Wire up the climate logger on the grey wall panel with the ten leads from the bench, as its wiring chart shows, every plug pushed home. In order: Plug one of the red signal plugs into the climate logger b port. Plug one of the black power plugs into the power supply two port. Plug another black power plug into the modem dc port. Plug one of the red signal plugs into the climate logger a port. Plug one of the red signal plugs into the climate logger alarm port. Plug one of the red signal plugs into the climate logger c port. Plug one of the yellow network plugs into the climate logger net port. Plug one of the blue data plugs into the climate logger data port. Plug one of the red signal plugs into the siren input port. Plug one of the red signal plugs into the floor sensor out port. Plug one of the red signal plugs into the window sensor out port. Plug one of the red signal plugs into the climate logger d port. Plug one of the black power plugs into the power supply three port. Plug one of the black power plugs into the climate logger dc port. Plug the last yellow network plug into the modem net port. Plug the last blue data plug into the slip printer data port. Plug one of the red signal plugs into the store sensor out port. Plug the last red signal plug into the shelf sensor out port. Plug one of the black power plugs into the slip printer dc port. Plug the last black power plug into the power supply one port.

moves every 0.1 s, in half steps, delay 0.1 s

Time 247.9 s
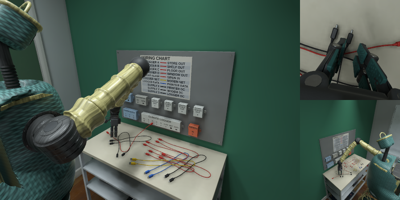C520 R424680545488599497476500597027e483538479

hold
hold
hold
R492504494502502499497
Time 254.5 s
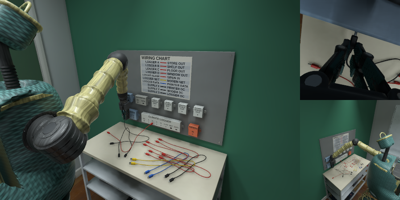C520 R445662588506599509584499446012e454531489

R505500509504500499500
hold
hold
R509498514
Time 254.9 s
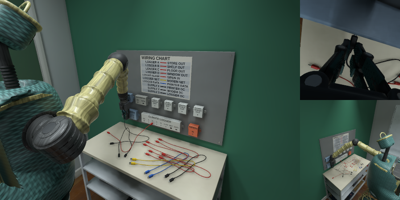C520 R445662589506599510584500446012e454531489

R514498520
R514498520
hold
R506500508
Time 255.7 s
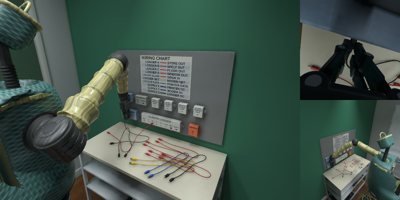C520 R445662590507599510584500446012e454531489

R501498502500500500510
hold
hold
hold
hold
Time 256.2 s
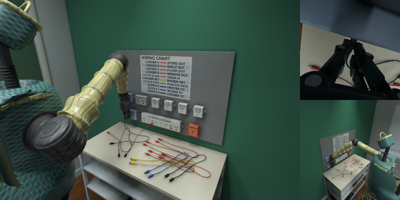C520 R445662590506599510584500446012e454531489

hold
hold
hold
hold
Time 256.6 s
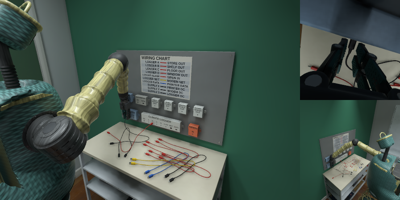C520 R446661590507599510584500446022e454531489

hold
R496494495
R491486486
R480476470
R468472449
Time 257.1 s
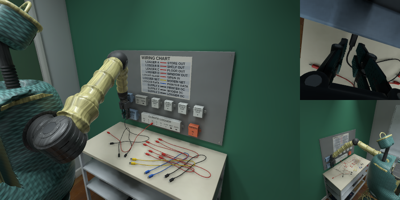C520 R443659587506599510584500446022e453527487

R457472429500494500500e483432470
R450478419500486500500e487434466
R461488426499468498500e508452470
R473500437497450500500e534474475
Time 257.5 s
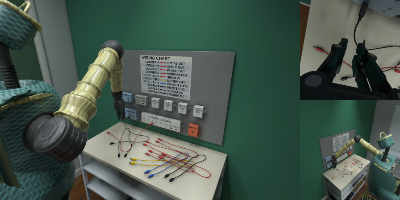C520 R434654571506599512590500457022e450513480

R485510448498436501500
R490516454498426501503
R491516455498422501500
R490516456498422501500
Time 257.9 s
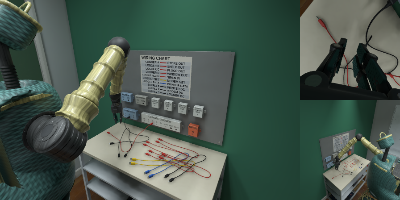C520 R431657560500599513600499509025e463513476

R491516458498424501500e581528482
R493516457498424501500e581534482
R493516457500424500500e574534483
R491516455500424500500
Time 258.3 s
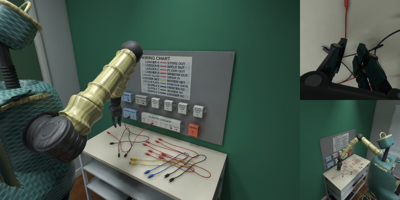C520 R430661550493599510578499562025e479519472

R491516455500424500500
R491516455498422501503
R493516457498422501500e558546485
R493518457500426500500e549544487
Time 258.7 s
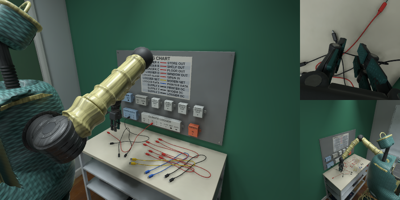C520 R428664541489599504531500595028e492527469

R492526462500434500500e537542495
R493534470500444500500e525542502
R494552484500462500500e509544514
R496562495500482500500e500548521
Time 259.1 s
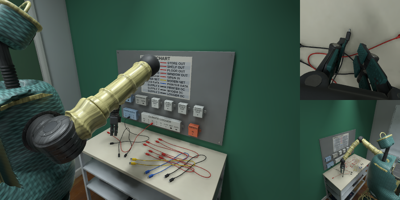C520 R427672534488599499489499599028e497536470

R498552501e495538519
R498536501500498500500e493522514
R500518500500500500500
hold
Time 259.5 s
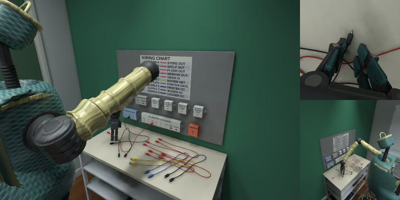C520 R426681534488599499487500599028e496542473

hold
hold
R499510496501504494500
R501522492501506492497
R499532490501506492500
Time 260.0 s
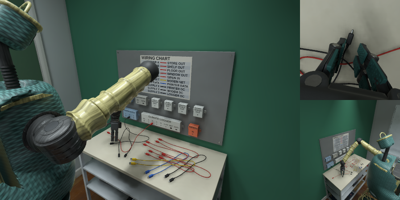C520 R427682534490600499489500599028e493541474

R501538492501504494500
R501530494500502497500
R502518499
R500506500
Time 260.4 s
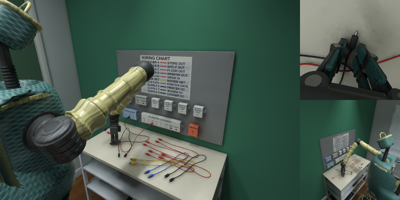C520 R427689532494600499491500600025e489542477

hold
R498506501500500500500
hold
R500504500500500500490
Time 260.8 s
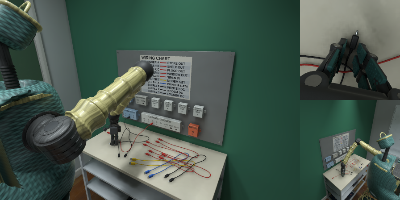C520 R427689532495600500491500600025e488542478

R500504500500500500490
R498504501501500502479
Re509508498
hold
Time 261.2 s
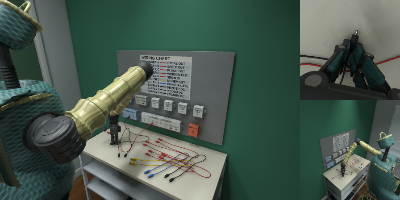C520 R427689532495600500492500600012e489542478

hold
hold
hold
R498492501
R498476501
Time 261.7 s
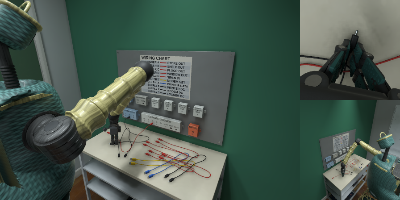C520 R427689532495600500492500600012e489542477

R500448500
R500424500500504500500e515456472
R499408511499516498500
R498406523497532500500
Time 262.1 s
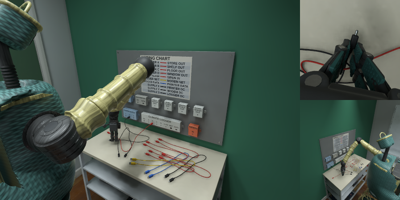C520 R427677533494600501494499600012e491532472

R495416538498554501500
R494428549500570500500e469450494
R495434556500578500500
R495438559500580500500
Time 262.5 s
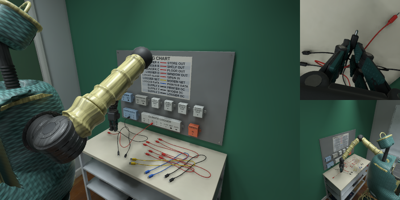C520 R426659542495600502537500593012e485521470

R496438558500580500500
R495436556500580500500e443456503
R495436556500580500500e442460502
R495436556499580498500e436462504
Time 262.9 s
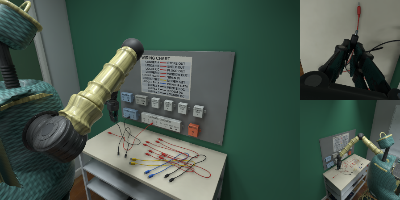C520 R425645554497600505584500555012e472511471

R495436556499582498500e433464507
R495436556502582499500e431466505
R495438556502580499500e430472506
R498440557500578500500e431480508
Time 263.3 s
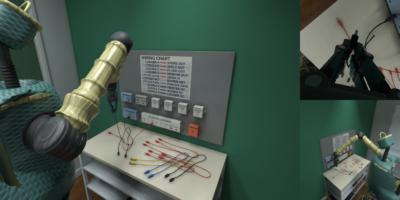C520 R424631567500600505600500496012e457504472

R502448558500570500500e441494513
R507464559502556499500e456508519
R520484559502536499500
R529502557500518500500
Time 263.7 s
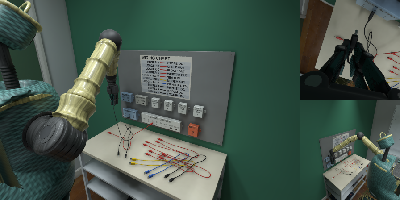C520 R425621579503600504587500450012e448505476

R527512542
R519510529
R507504512
hold
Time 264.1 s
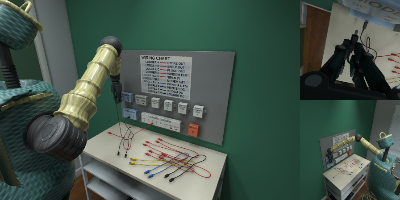C520 R430623588503600504584500446012e448511480

hold
hold
R499498511
R501496523500502500500
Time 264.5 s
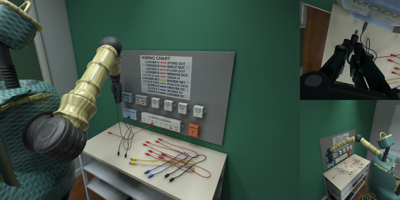C520 R430623588503600504584500446012e448512480

R503498529
R505500527
R509500524
R510500518
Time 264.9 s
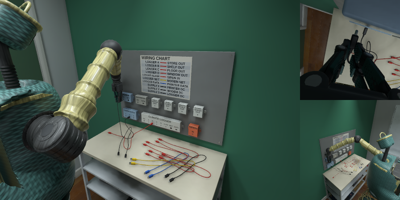C520 R431622594503600504584500446012e447517483

R510498515
R510498515
hold
hold
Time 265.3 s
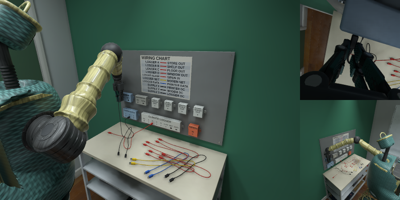C520 R432622596503600503584499445012e447519485

hold
R509500514
R512500521
R512500521
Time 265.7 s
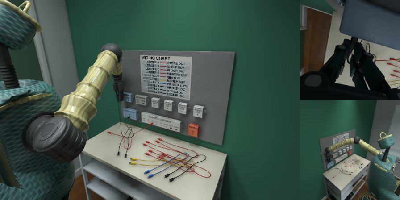C520 R433622597502600503584499445012e447521485

hold
R505500509
R501500502
R500498500
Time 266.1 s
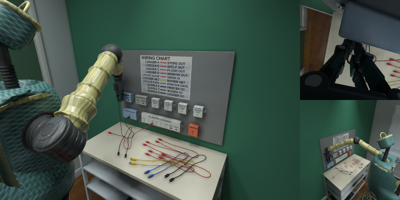C520 R433623597503600503584500445012e447520485

hold
hold
R501498502502500499510
hold
hold
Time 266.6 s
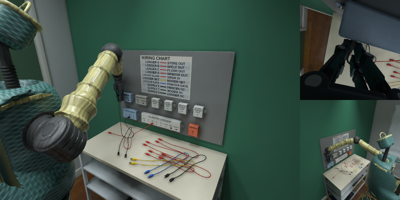C520 R433623597503600504584499446017e447519485

hold
R499500498
hold
hold
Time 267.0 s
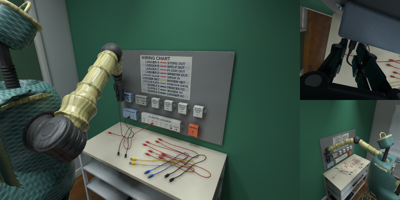C520 R433622597503600504584499446022e447519485

hold
R496494495
R491486486e508486491
R479474468e505464478
R469470448
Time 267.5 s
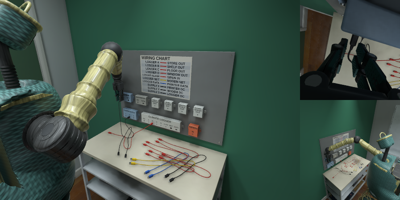C520 R431620594503600504584500446022e448515482

R465474427500496500500
R474486412500490500500
R509508411499478498500
R550530419497466497500
